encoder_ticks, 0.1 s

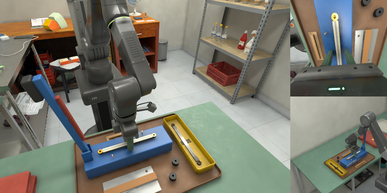R joints -5 46 90 0 44 100, 552 -22 82, 0 0 -100, 100 -9 0, 39. Torso joints 484. Base. Camera 928 -133 573, -73 35 -59, 44 90 -1
1991,2569,3075,2051,2550,3186,39,484,0,0,2048

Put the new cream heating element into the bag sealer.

1991,2568,3075,2051,2550,3187,39,484,0,0,2048
